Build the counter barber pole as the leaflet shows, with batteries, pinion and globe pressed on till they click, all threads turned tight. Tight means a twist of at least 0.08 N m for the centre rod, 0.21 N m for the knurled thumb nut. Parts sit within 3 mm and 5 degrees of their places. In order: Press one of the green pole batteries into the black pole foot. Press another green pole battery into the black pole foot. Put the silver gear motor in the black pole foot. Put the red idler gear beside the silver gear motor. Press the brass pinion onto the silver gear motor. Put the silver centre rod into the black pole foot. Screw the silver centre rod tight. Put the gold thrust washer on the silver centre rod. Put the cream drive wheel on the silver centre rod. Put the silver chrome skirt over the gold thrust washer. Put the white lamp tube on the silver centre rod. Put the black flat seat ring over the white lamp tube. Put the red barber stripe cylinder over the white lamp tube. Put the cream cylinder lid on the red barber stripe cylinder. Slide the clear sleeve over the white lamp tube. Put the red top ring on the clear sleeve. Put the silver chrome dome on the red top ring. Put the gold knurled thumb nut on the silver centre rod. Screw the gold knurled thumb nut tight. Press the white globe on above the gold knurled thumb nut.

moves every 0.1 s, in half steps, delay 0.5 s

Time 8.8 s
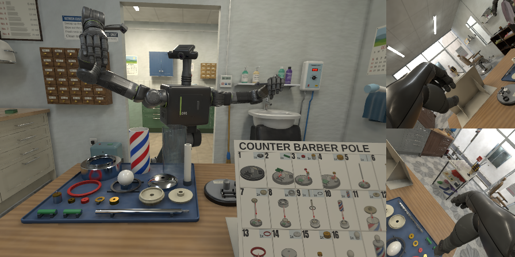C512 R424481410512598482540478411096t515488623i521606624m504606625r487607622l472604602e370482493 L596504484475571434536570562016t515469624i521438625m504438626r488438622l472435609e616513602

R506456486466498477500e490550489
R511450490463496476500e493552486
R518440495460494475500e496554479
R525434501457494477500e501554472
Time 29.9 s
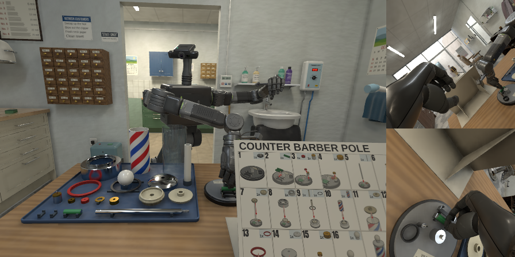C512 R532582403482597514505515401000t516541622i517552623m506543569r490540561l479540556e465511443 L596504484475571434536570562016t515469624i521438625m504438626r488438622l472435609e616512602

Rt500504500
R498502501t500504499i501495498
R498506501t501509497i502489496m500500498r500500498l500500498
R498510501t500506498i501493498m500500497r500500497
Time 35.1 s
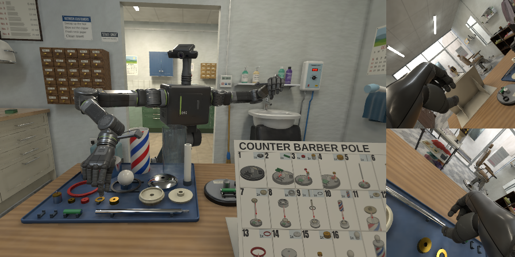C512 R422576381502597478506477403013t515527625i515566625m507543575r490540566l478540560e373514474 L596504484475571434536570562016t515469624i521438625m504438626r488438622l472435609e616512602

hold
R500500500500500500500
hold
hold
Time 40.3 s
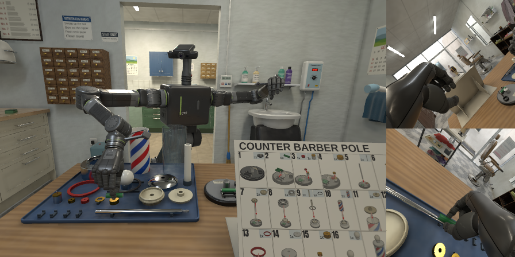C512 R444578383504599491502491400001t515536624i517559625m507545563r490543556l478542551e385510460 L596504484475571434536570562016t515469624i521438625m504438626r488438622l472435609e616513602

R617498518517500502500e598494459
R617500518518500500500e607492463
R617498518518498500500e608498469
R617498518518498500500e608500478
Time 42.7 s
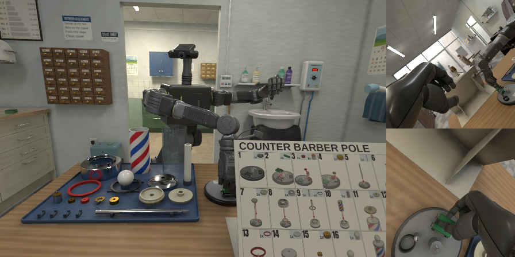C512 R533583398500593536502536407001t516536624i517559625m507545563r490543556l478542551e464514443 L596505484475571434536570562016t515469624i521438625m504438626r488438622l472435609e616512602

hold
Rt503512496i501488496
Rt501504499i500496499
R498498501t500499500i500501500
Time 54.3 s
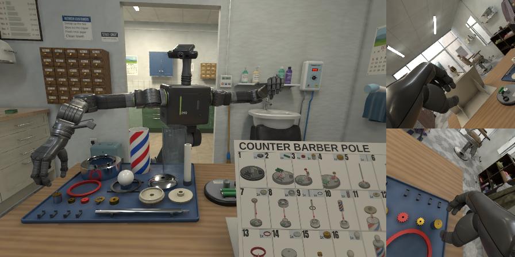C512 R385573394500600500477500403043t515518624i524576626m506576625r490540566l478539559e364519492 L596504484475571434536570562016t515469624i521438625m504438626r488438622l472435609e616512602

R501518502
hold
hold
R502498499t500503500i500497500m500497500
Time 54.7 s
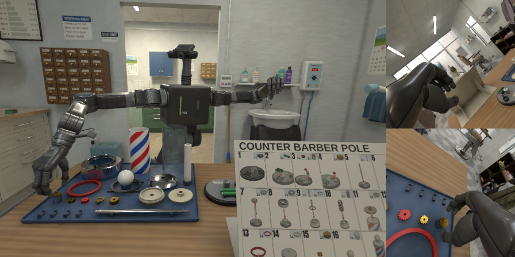C512 R385583393500600500477500403043t515518624i524576626m506576625r490540566l478539559e365518490 L596504484475571434536570562016t515469624i521438625m504438626r488438622l472435609e616512602

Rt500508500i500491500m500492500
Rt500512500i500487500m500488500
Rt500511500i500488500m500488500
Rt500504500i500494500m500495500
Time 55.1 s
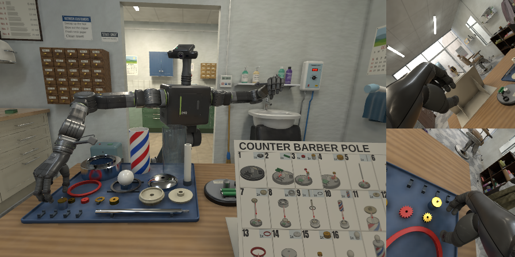C512 R385587394500600500477500403043t515518624i524576626m506576625r490540566l478539559e365518489 L596504484475571434536570562016t515469624i521438625m504438626r488438622l472435609e616512602

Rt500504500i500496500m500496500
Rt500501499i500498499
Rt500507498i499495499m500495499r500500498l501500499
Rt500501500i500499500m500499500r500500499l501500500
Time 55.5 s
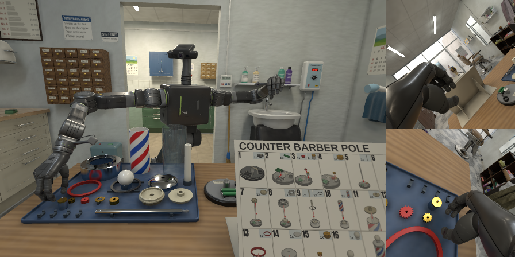C512 R385587393500600500477500403021t515528625i524564626m506565625r490540566l478539559e365518489 L596504484475571434536570562016t515469624i521438625m504438626r488438622l472435609e616512602

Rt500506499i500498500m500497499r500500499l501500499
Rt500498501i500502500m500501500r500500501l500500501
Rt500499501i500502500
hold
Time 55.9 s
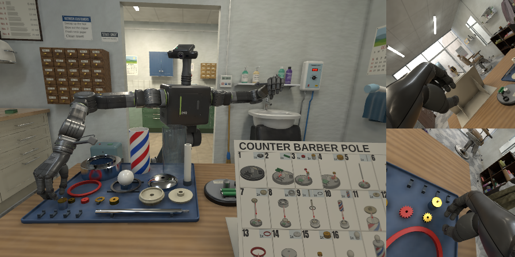C512 R385587393500600500477500403013t515532624i524559625m506560625r490540566l478539559e365518489 L596504484475571434536570562016t515469624i521438625m504438626r488438622l472435609e616512602

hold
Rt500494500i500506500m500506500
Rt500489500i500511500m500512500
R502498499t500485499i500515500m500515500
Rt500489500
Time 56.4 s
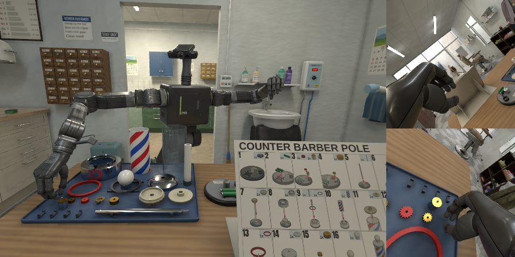C512 R385587393500600500477500403012t515533625i524560625m506560625r490540566l479539560e365518489 L596504484475571434536570562016t515469624i521438625m504438626r488438622l472435609e616512602

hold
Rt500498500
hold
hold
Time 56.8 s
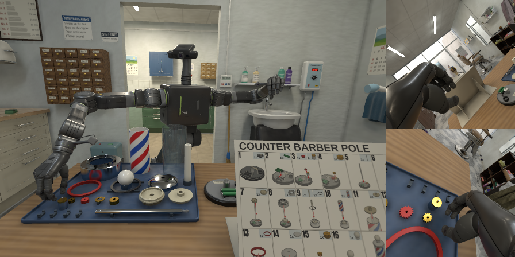C512 R385587393500600500477500403037t515521624i524573625m506573625r490540566l479539560e365518489 L596504484475571434536570562016t515469624i521438625m504438626r488438622l472435609e616512602

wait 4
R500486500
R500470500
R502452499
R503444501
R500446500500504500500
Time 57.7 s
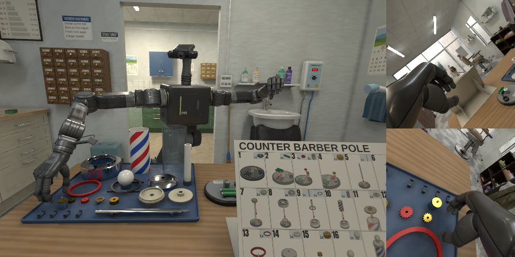C512 R385587393500600500477500403044t515518624i524577625m506576625r490540566l479539560e365518489 L596504484475571434536570562016t515469624i521438625m504438626r488438622l472435609e616512602

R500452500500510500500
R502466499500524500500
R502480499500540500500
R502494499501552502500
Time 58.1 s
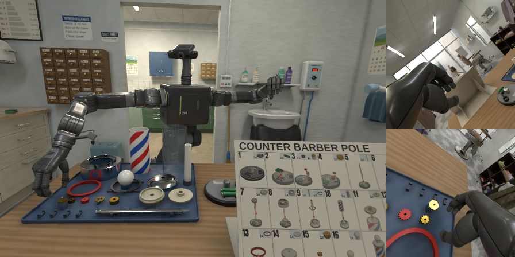C512 R385578393500600500477500403044t515518624i524577625m506576625r490540566l479539560e364518491 L596504484475571434536570562016t515469624i521438625m504438626r488438622l472435609e616512602

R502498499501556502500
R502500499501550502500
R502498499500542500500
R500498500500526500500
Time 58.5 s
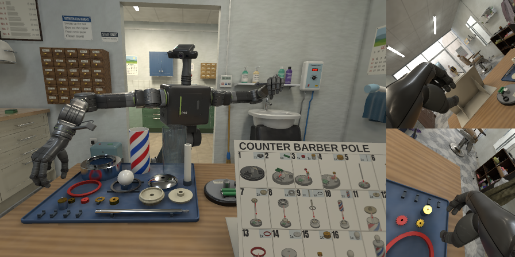C512 R385573393500600500460500409044t515518624i524577625m506576625r490540566l479539560e365518490 L596504484475571434536570562016t515469624i521438625m504438626r488438622l472435609e616512602

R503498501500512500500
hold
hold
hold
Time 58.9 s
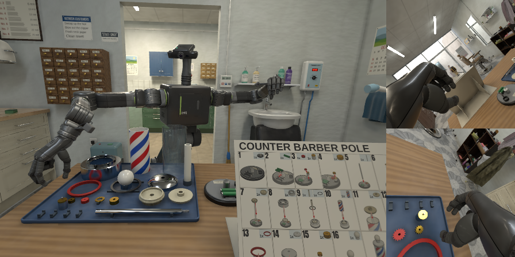C512 R385573393500600500435500424044t515518624i524577625m506576625r490540566l479539560e367516484 L596504484475571434536570562016t515469624i521438625m504438626r488438622l472435609e616512602

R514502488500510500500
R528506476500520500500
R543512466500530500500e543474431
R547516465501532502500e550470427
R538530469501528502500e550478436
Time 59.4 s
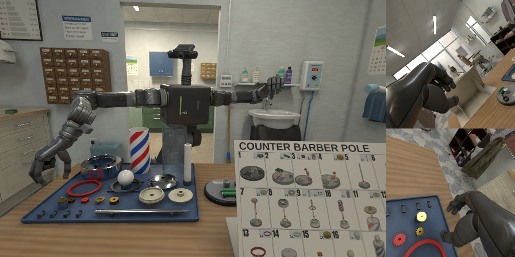C512 R385573393500600500431500427044t515518624i524577625m506576625r490540566l479539560e368515483 L596504484475571434536570562016t515469624i521438625m504438626r488438622l472435609e616512602

R527544479500520500500e541492452
R513546491e526500468
R505538497500504500500
R500532500
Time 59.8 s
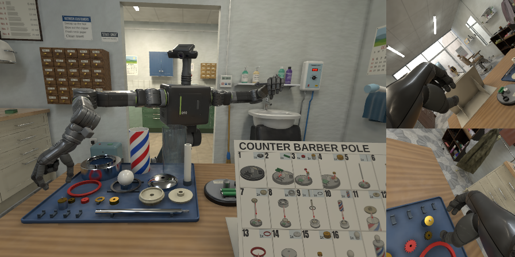C512 R392575388500600500420500440044t515518624i524577625m506576625r490540566l479539560e375511472 L596504484475571434536570562016t515469624i521438625m504438626r488438622l472435609e616512602

R501526502
R501514502
R500504500
hold
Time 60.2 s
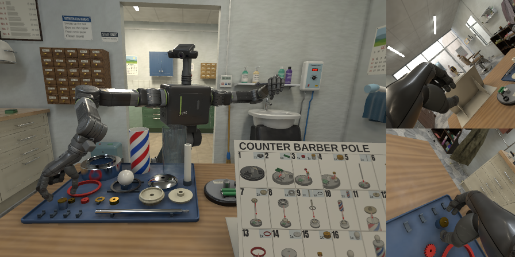C512 R395584385500600500415500447044t515518624i524577625m506576625r490540566l479539560e380510465 L596504484475571434536570562016t515469624i521438625m504438626r488438622l472435609e616512602

Rt500503500i500497500m500498500
Rt500509500i500492500m500492500
Rt500512500i500488500m500488500
Rt500511500i500488500m500488500
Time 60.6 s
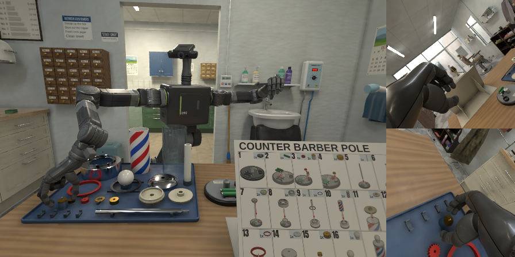C512 R395587385500600500415500447044t515518624i524577625m506576625r490540566l479539560e381511464 L596504484475571434536570562016t515469624i521438625m504438626r488438622l472435609e616512602

Rt500501500i500499500m500499500
Rt500506498i500498499m500498499r500500498l500500499
Rt501512496i499496498m500496498r500500497l501500497
Rt502517495i499491498m499491497
Rr500500497l501501497
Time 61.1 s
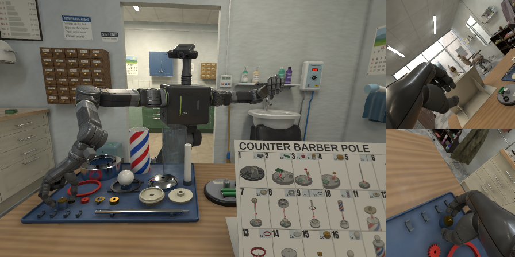C512 R395587385500600500415500447022t515528624i524565625m506565625r490540566l479539560e381511464 L596504484475571434536570562016t515469624i521438625m504438626r488438622l472435609e616512602

Rt501514496r500500497l501500497
Ri499492498m500494498
Rr500500497l500500498
Rl500500498
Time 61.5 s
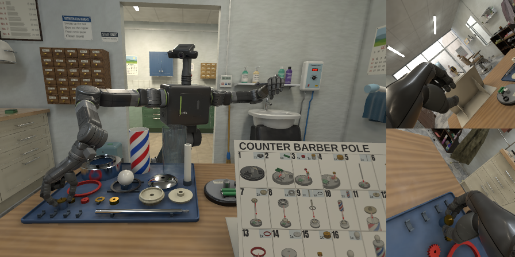C512 R395587385500600500415500447018t515531623i524565625m506564625r490540564l479539557e381511464 L596504484475571434536570562016t515469624i521438625m504438626r488438622l472435609e616512602

hold
R501488502r499501498l500501498
R503470501
R510446502500494500500
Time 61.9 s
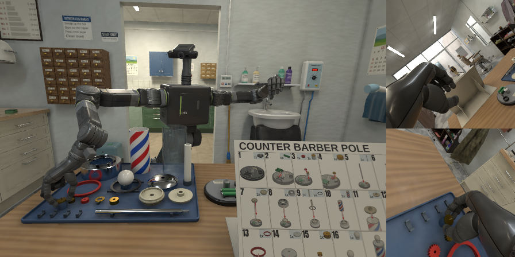C512 R395587385500600500415500447017t515531623i524564625m506563624r491540561l480539555e381511464 L596504484475571434536570562016t515469624i521438625m504438626r488438622l472435609e616512602

R518428504500486500500r500501498l500501499
R533414508500476500500
R547404512500468500500
R567410517500462500500
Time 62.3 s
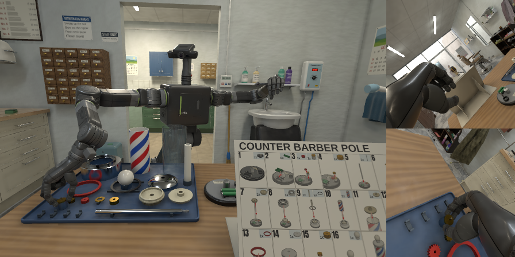C512 R395585385500600500415500447017t515531623i524564625m506563625r490541558l479540552e381511465 L596504484475571434536570562016t515469624i521438625m504438626r488438622l472435609e616512602

R587428520500460500500r500502499l500501500
R607456524502458499500
R617480525502460499500
R617494527500462500500e525482478
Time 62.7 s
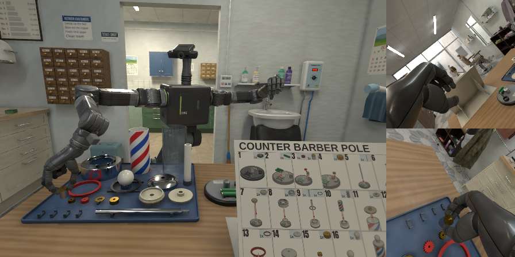C512 R401570386500600500423500436017t515532623i524564625m506563625r490541556l478541551e377509469 L596504484475571434536570562016t515469624i521438625m504438626r488438622l472435609e616512602

R617498527500464500500
R620498528500464500500
R618498529502464499500
R620498528501462497500
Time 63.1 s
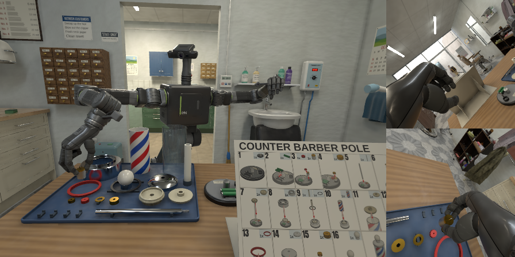C512 R419560391500600500443500418017t515532623i524564625m506563625r490543556l478542551e378508468 L596504484475571434536570562016t515469624i521438625m504438626r488438622l472435609e616512602

R620498528501462497500e549478464
R617498527499464498500
R617496527500464500500
R617498527500464500500
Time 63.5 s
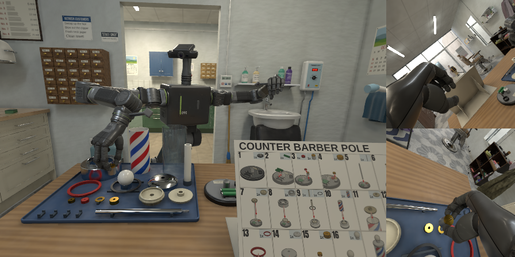C512 R441560395499600500463500407017t515532623i524564625m506563625r490543556l478542551e384504462 L596504484475571434536570562016t515469624i521438625m504438626r488438622l472435609e616512602

R617498527500464500500i498491497
R617500527499464498500e570486466
R617498527501464497500e572482470
R618498529501462497500
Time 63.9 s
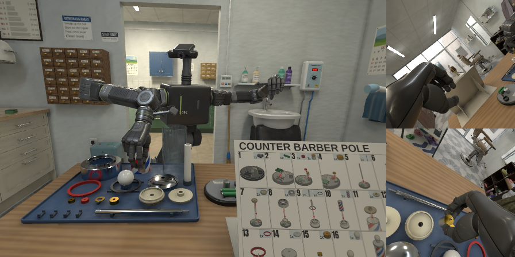C512 R461560400500600500484500401017t515532623i524564625m506563625r490543556l478542551e394500455 L596504484475571434536570562016t515469624i521438625m504438626r488438622l472435609e616512602

R616496528500462500500
R616498528500464500500
R616496528499464498500
R616498528501464497500
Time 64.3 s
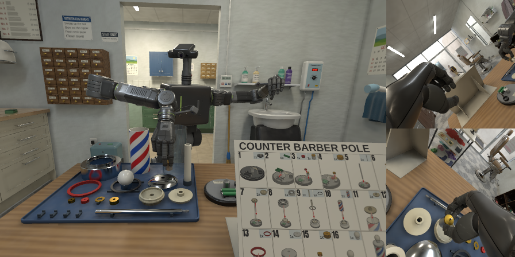C512 R484560405499600500508500400017t515531623i524564625m506563625r490543556l478542551e408498448 L596504484475571434536570562016t515469624i521438625m504438626r488438622l472435609e616512602

R616498528499464498500
R613506527499462498500e586504492
R611520528499460498500e589512494
R597544522499462498500
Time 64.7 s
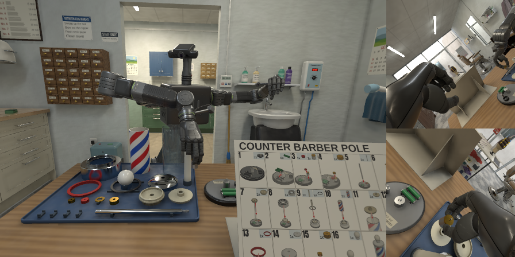C512 R507560410499600500532501405017t515531623i524564625m506563625r490543556l478542551e423497443 L596504484475571434536570562016t515469624i521438625m504438626r488438622l472435609e616512602

R578568521499464498500
R554576513499470498500
R530568507499480498500
R513544503499490498500
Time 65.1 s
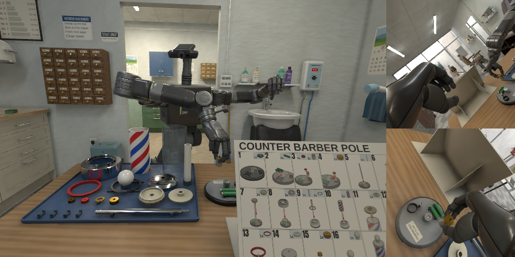C512 R532562415499600500557500418017t515531623i524564625m506563625r490543556l478542551e440497441 L596505484475571434536570562016t515469624i521438625m504438626r488438622l472435609e616512602

R501520502
hold
hold
hold
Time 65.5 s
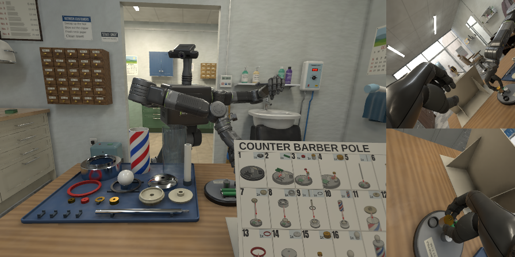C512 R544575418500600500572500430017t515531623i524564625m506563625r490543556l478542551e450506440 L596505484475571434536570562016t515469624i521438625m504438626r488438622l472435609e616512602

hold
hold
hold
R494496501
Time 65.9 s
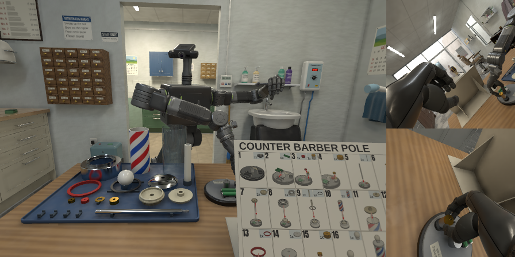C512 R545578418500600500573500432017t515531623i524564625m506563625r490543556l478542551e450507440 L596504484475571434536570562016t515469624i521438625m504438626r488438622l472435609e616512602

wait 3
R498498501
R496502502500500496500
R497506504498500492500
R495510503
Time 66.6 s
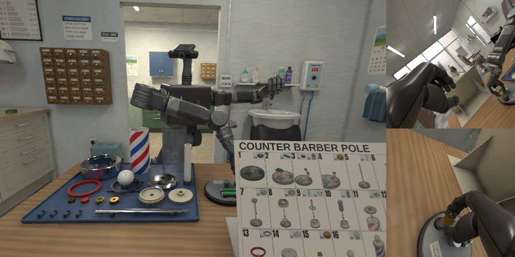C512 R544578418500600500573500432017t515531623i524564625m506563625r490543556l478542551e450507440 L596505484475571434536570562016t515469624i521438625m504438626r488438622l472435609e616512602

R496510502
R496512502
R498512501
R498512501
R496512502
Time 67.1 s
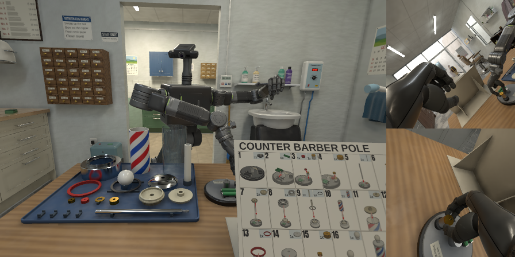C512 R544579418503600499573497432017t515531623i524564625m506563625r490543556l478542551e448509440 L596505484475571434536570562016t515469624i521438625m504438626r488438622l472435609e616512602

R496508502
R496504502
hold
hold
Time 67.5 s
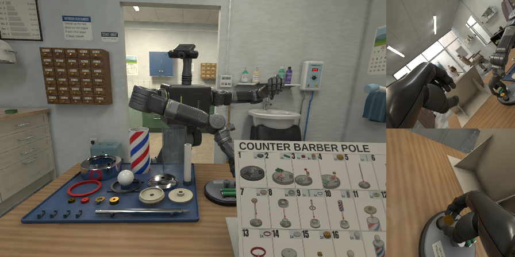C512 R544581418504600499573497432017t514531623i524564625m506563625r490543556l478542551e449510440 L596504484475571434536570562016t515469624i521438625m504438626r488438622l472435609e616512602

hold
Rt501509498i499494498m500496499
Rt500502500i500499500m500499500
R498498501t500499500i500501500m500501500
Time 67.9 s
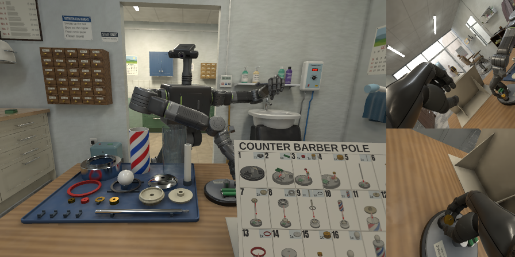C512 R544583418504600499573497432017t514531623i524564625m506563625r490543556l478542551e449511440 L596505484475571434536570562016t515469624i521438625m504438626r488438622l472435609e616512602

Rt500499500i500501500m500501500
Rt500498500i500502500m500502500
Rt500498500i500502500m500503500
Rt501493500i500507500m500507500r500499502l500499501
Rt501493500r500496503l501498505
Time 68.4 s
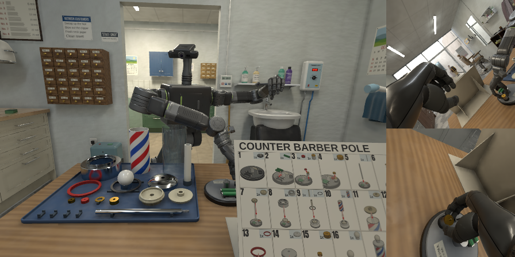C512 R544583418504600499573497432019t514530624i524565625m506564625r490543556l478542551e449511440 L596504484475571434536570562016t515469624i521438625m504438626r488438622l472435609e616512602

Rt501494500r500499505l500499503
Rr500499503l501499506
Rr500501505l500499504
Rr500499505
Rr500499505
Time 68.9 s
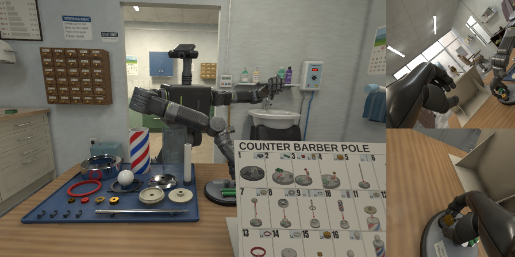C512 R544583418503600499573497432032t515524624i524571625m506571625r490542557l478541553e449511440 L596505484475571434536570562016t515469624i521438625m504438626r488438622l472435609e616512602

Rr500500502l501500501
Rr500500501
hold
R498490501
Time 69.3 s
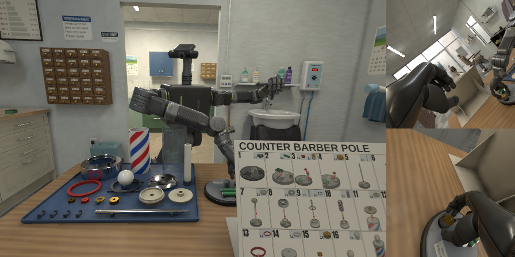C512 R544583418503600499573497432036t515521624i524573625m506572625r490540564l478539558e449511440 L596505484475571434536570562016t515469624i521438625m504438626r488438622l472435609e616512602

R496474502
R498456501
R496446500
R493444495
R478454480500506500500t500504500i500498500m500498500r500500499
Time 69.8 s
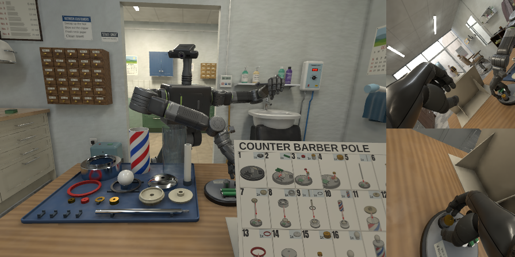C512 R544583418503600499573497432036t515521624i524573625m506572625r490540566l479539559e449511440 L596505484475571434536570562016t515469624i521438625m504438626r488438622l472435609e616512602

R458468458500514500500t500500501i499500500m501500500r499500500
R438480435500522500500i500499500
R420488420500528500500r500500501e453490500
R412494417500530500500e449490501
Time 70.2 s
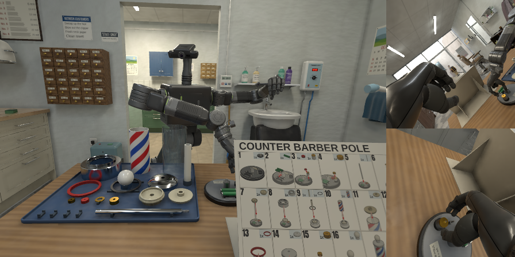C512 R544573418504600499573497431036t515521624i524573625m506572625r490540566l479539559e447506440 L596504484475571434536570562016t515469624i521438625m504438626r488438622l472435609e616512602

R408494421500530500500
R403492429501530502500
R396494437501532502500
R389496447501532502500
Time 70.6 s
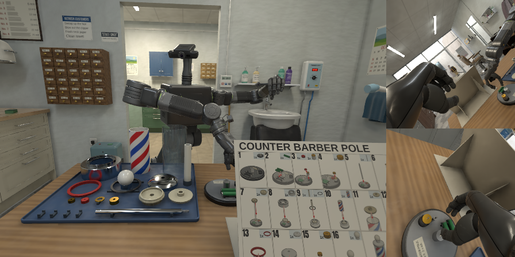C512 R534570407503600498564497423036t515522625i524572625m507572625r490540566l479539559e440504440 L596504484475571434536570562016t515469624i521438625m504438626r488438622l472435609e616512602

R384498458500530500500
R382498466500530500500
R379498475500530500500
R378498477501530502500
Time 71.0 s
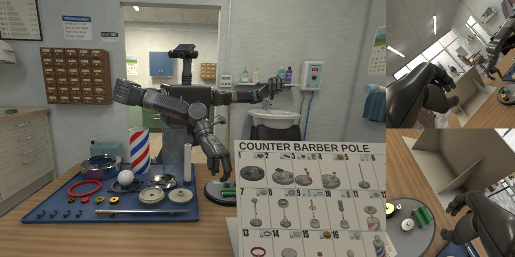C512 R513569392502600498545498411036t515521625i524572625m507572625r490540566l479539559e429503441 L596505484475571434536570562016t515469624i521438625m504438626r488438622l472435609e616512602

R379498479501530502500e429496528
R379498479501530502500
R378498482501530502500
R377500484501530502500
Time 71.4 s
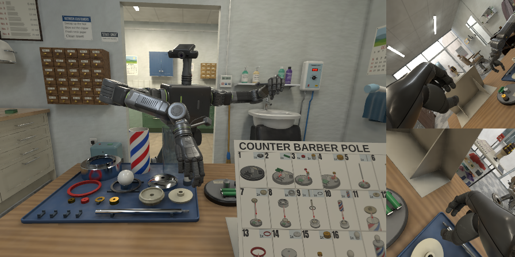C512 R491569386502600498526498403036t515521625i524572625m507572625r490540566l479539559e415504444 L596504484475571434536570562016t515469624i521438625m504438626r488438622l472435609e616512602

R380502490500530500500
R378506495500530500500
R380508503500530500500
R378510511501532502500
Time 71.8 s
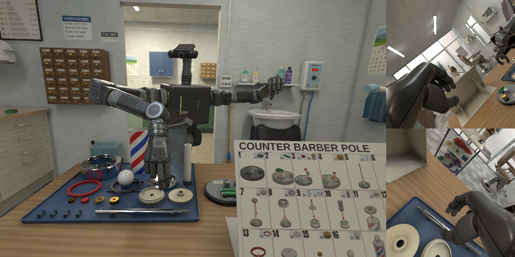C512 R468569383501600499507498400036t515521625i524572625m507572625r490540566l479539559e402504449 L596504484475571434536570562016t515469624i521438625m504438626r488438622l472435609e616512602

R381512518503532501500
R381516527503532501500
R385518534503530501500
R388522540501530502500
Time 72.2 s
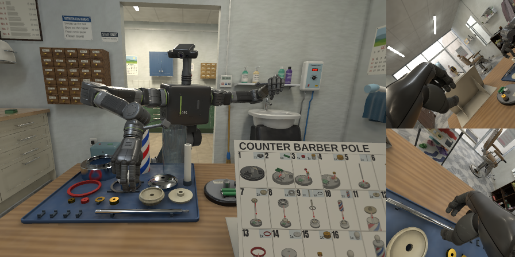C512 R445570382501600498487498401036t515521625i524572625m507572625r490540566l479539559e390507457 L596504484475571434536570562016t515469624i521438625m504438626r488438622l472435609e616512602

R396522542501528502500
R415520539500524500500
R440512528500518500500
R470506516
